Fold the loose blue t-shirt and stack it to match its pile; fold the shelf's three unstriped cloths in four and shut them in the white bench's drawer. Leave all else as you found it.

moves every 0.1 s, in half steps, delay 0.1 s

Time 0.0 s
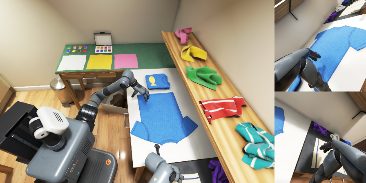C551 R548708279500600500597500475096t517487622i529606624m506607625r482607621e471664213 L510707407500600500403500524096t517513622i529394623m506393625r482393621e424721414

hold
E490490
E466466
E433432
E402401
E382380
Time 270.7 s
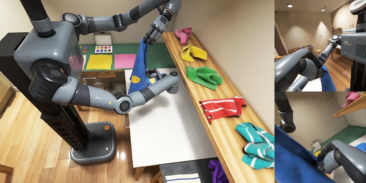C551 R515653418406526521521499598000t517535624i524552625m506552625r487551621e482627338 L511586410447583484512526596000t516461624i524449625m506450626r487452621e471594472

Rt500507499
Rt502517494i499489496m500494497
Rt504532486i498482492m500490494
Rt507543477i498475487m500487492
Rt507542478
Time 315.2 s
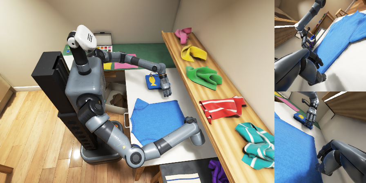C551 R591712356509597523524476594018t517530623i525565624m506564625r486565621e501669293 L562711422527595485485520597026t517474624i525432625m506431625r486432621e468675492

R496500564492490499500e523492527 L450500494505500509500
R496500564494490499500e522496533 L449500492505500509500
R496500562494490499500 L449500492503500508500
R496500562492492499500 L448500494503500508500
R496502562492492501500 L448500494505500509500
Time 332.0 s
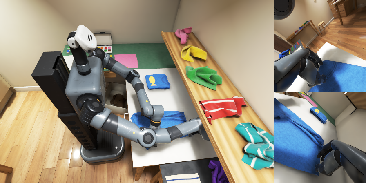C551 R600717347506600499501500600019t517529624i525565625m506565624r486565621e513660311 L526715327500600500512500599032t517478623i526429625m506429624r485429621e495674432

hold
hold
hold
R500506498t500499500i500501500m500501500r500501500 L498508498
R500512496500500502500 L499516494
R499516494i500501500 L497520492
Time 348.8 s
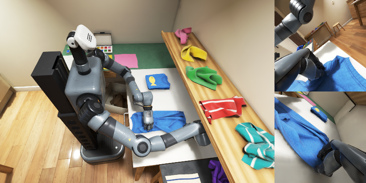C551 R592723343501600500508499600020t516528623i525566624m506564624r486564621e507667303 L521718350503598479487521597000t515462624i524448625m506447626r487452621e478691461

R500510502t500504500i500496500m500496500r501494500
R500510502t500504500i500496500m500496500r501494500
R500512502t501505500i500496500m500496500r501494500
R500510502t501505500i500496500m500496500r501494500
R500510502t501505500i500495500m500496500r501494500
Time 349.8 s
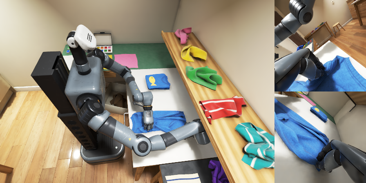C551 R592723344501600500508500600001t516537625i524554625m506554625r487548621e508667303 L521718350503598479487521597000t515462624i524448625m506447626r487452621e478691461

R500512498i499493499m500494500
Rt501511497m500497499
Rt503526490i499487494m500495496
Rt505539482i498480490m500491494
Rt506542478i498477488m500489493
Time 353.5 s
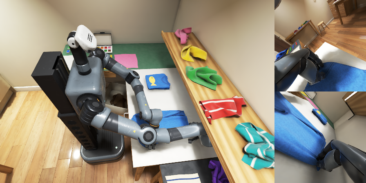C551 R602722345513599508495492600000t515540623i524552625m506553625r487548621e514661315 L524721324500600500512500599027t517475623i525431625m506432625r485431621e495674429

L499500496t500501500
L499500496i500501500
hold
L500500498
hold
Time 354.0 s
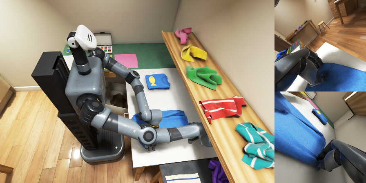C551 R602722345513599508495492600000t515540623i524552625m506553625r487548621e514661315 L524721323500600500511500599031t517477623i526430624m506429625r485430621e495673429

hold
L500488500498498500500t500502500i500498500m500498500r500497500
L500478502496498501500t500505500i500495500m500495500r500495500
L500472504494496501500
L500470504494496499500
L500470504494496499500
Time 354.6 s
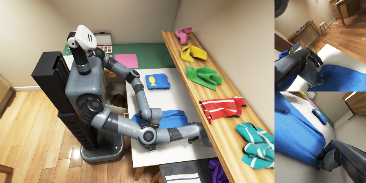C551 R602722345513599508495492600000t515540623i524552625m506553625r487548621e514661315 L524716323500600497508503600039t517481623i526425624m506425625r485425621e495673431

L499470506494496501500
L499476508494494501500
L501480510494492499500
L502486516494486497500
L505490525496478498500
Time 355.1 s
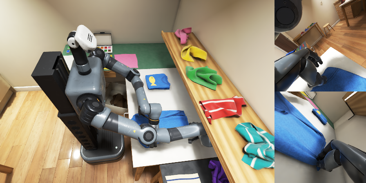C551 R602722345513599508495492600000t515540623i524552625m506553625r487548621e514661315 L524709325501600491502509600040t517481623i526425624m506425625r485425621e495675437

L510492535496474498500
L514494548497474496500
L521494561497474496500
L526494570497472496500
L531494576497472496500
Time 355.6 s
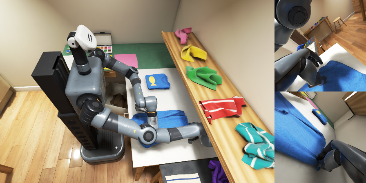C551 R602722345513599508495492600000t515540623i524552625m506553625r487548621e514661315 L528707338507599488478513597040t517481623i526425624m506425625r485425621e490681452

L534496579497472496500
L538496581497472494500
L540498580497472494500
L543498572497470496500
L542498564499470496500
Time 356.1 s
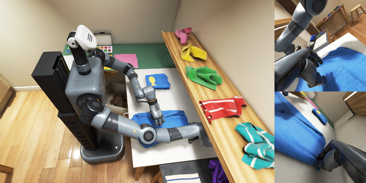C551 R602722345513599508495492600000t515540623i524552625m506553625r487548621e514661315 L539706360516598487453519586040t517481623i526425624m506425625r485425621e482685467

L544500554498470498500
L545502544496470501500
L548502538494468503500
L548504536493468505500
L550504535493470505500
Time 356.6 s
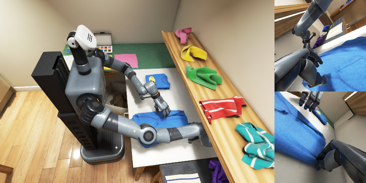C551 R602722345513599508495492600000t515540623i524552625m506553625r487548621e514661315 L552706374518598488429522567040t517481623i526425624m506425625r485425621e478688469

L550506533493470505500
L551508531493470505500
L553508529493472505500
L551508527494474503500
L549508524494474503500
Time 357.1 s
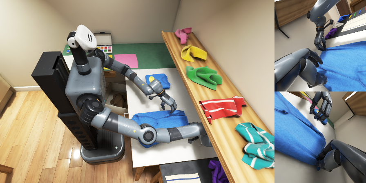C551 R602722345513599508495492600000t515540623i524552625m506553625r487548621e514661315 L566708383516598486413521544040t517481623i526425624m506425625r485425621e478689465

L548510520496474503500
L548510518496476503500
L545508514496478503500
L543508511496480501500
R500500500502498500500 L539508511496482501500e516490484
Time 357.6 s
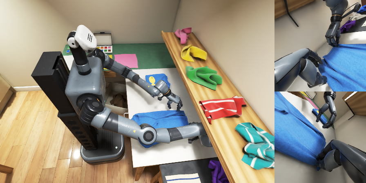C551 R602722345513599508495492600000t515540623i524552625m506553625r487548621e514661315 L579711388515598484404519522040t517481623i526425624m506425625r485425621e482689458

L533506508496486501500
L520502504498492502500
hold
hold
hold
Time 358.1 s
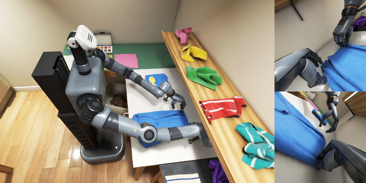C551 R602722345513599509494491599000t515540623i524552625m506553625r487548621e515660316 L585712389515597483402517513040t517481623i526425624m506425625r485425621e484687456

L504506499504496502500
L509514493507494505500
L512518487509492507500
L514522488511490509500
L514522488513490510500e526474469
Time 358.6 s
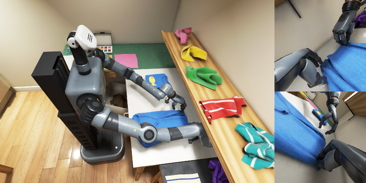C551 R602722345513599509494491599000t515540623i524552625m506553625r487548621e515660316 L586715388511599489401512509040t517481623i526425624m506425625r485425621e487685450

L513520490513490508500e530466473
L515518492511490507500e524470471
L511514491507492507500
L505508495504496502500
hold
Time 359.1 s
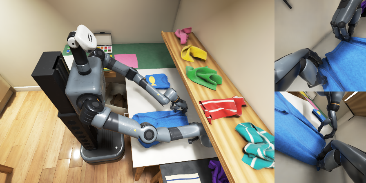C551 R602722345513599509494491599000t515540623i524552625m506553625r487548621e515660316 L590720385504600500400504501040t517482623i526425624m506425625r485425621e493679443

hold
L500500500500500500500
L500500500
hold
L500502500
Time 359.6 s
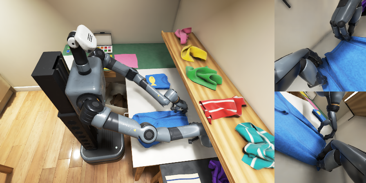C551 R602722345513599509494491599000t515540623i524552625m506553625r487548621e515660316 L590720385504600500400504501040t517482623i526425624m506425625r485425621e493679443

hold
L502502500500500502500
L502502500
L500502500
hold
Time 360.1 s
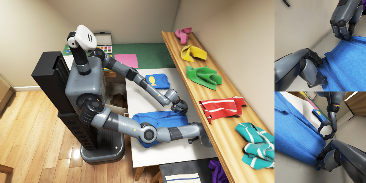C551 R602722345513599509494491599000t515540623i524552625m506553625r487548621e515660317 L590721385503600500400503501040t517482623i526425624m506425625r485425621e493678443

L500502500
hold
hold
hold
L500500502
L499502506
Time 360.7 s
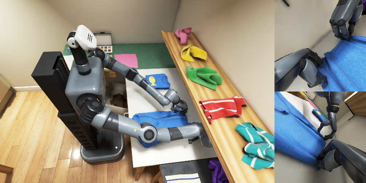C551 R602722345513599509494491599000t515540623i524552625m506553625r487548621e515660316 L590721385503600500400503501040t517482623i526425624m506425625r485425621e493678443

L499504508
L499502510
L499502512
L498502514
L498502514
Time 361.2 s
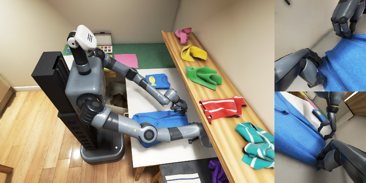C551 R602722345513599509494491599000t515540623i524552625m506553625r487548621e515660316 L590722388503600500400503501040t517482623i526425624m506425625r485425621e492679445

L496502514
L497502512
L499502512
L499500510
L499502508
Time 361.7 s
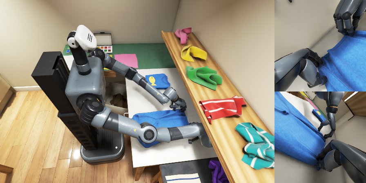C551 R602722345513599509494491599000t515540623i524552625m506553625r487548621e515660317 L589722391503600500400503501040t517482623i526425624m506425625r485425621e491680448

L499502506
hold
hold
hold
L500494500500502500500i500501500
L498486502500504498500
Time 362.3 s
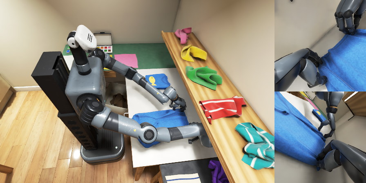C551 R602722345513599509494491599000t515540623i524552625m506553625r487548621e515660316 L589723392503600500400503501040t517482623i526425624m506425625r485425621e491681448

L498480502500506496500
L496478500500508496500
L496476500500508498500
L496476500500506498500
L498480500500506498500
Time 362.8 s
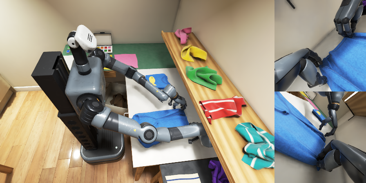C551 R602722345513599509494491599000t515540623i524552625m506553625r487548621e515660317 L588717392506600500400506507040t517482623i526426624m506425625r485425621e491680451

L498484500498506498500
L498490500
hold
hold
L489496495502504500500t500498500i500501500m500502500r500503500
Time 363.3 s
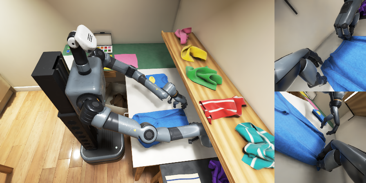C551 R602722345513599509494491599000t515540623i524552625m506553625r487548621e515660317 L588714392507600499401508511040t517482623i526426624m506425625r485425621e490680453

L477492487502508500500t500495500i500504500m500505500r500505500
L470492484500512500500m500505500
L468490482500512500500t500499500i500501500m500501500
L465490477500512500500t500491498i500504499m500503499
L461492475502514500500t500499500i500501500m500501500
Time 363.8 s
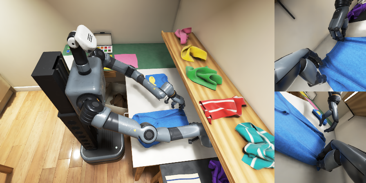C551 R602722345513599509494491599000t515540623i524552625m506553625r487548621e515660317 L581712388508600499402508519032t517478623i526429624m506429625r485430621e488682455

L459492473502516500500t500493499i500504500m500503499
L457490472500516500500t501484496i499509498m500506498
L455490470500518500500t500499500i500501500m500501500e495502511
L454492466502518500500t500506502i500497501m500498501
L450494464502518500500
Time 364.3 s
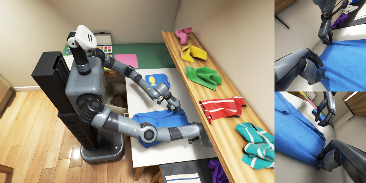C551 R602722345513599509494491599000t515540623i524552625m506553625r487548621e515660317 L570709380508600499407508535016t517467621i525435623m506433624r485430621e486684458

L448494463500520500500
L448496461500520500500
L449498459502520500500t500501500
L447498455502520500500
L444500451502522500500
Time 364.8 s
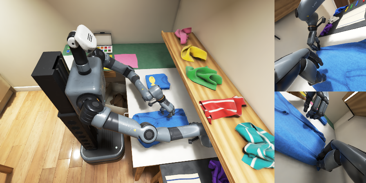C551 R602722345513599509494491599000t515540623i524552625m506553625r487548621e515660317 L555708369509600499415508552028t517475624i526431625m506430625r485430621e485686457

L440502446504522500500
L437504442504522502500
L437504438504522502500e509498475
L438506434504522502500e510496469
L438508432504522502500e506498465
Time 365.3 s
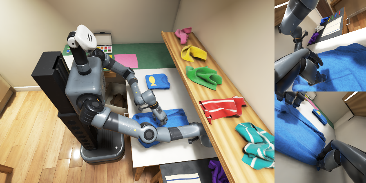C551 R602722345513599509494491599000t515540623i524552625m506553625r487548621e515660316 L539709353508600501427505569029t517476624i526431625m506430625r485430621e486686450

L441510436504522502500
L445510441504522502500
L450510447502520500500
L455512454502520500500
L463512461502520502500
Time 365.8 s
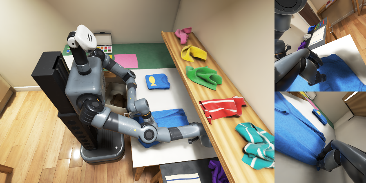C551 R602722345513599509494491599000t515540623i524552625m506553625r487548621e515660317 L523712336507600503443502582029t517476624i526431625m506430625r485430621e487686440

L471512472502518502500
L478514481502514500500
L484516486502508500500
L487518488
L489522493
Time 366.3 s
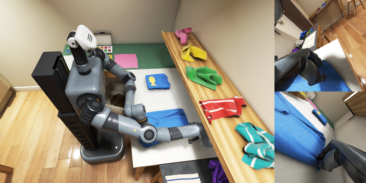C551 R602722345513599509494491599000t515540623i524552625m506553625r487548621e515660317 L517716330507600504454499589029t517476624i526431625m506430625r485430621e487686436

L491524495
L494522497
L496518500
L496510500
hold
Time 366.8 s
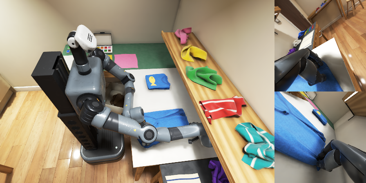C551 R602722345513599509494491599000t515540623i524552625m506553625r487548621e515660317 L515722328507600504454499589029t517476624i526431625m506430625r485430621e486687436

L500500500
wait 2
L500502500498500502500
L500504500
L500504500
L500506500
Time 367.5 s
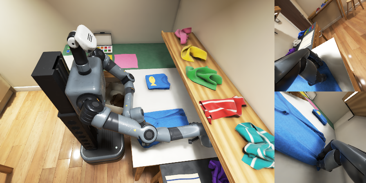C551 R602722345513599509494491599000t515540623i524552625m506553625r487548621e515660317 L515722328506600503454500589028t517476624i526431625m506430624r485430621e485688437

hold
hold
L500506500
hold
Li500499500
L500508500
hold
Li500498500m500499501
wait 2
L500506502t500494500i500503501m500504501r501506500
L498508504
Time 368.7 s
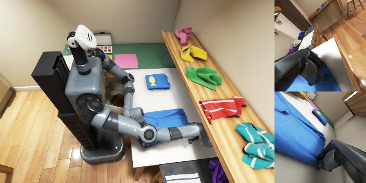C551 R602722345513599509494491599000t515540623i524552625m506553625r487548621e515660317 L515722328506600503454501589027t517475624i526431624m506432624r485431621e485688437

L497508506i500504500m500504500r501506500
L497508508t500494500i499506500m500505500r501506499
L497508508t500495500i499506500m500505500r501506499
L499508508t500495500i499506500m500505500r501506500
L499508508t500494499i499507499m500505500r500505500
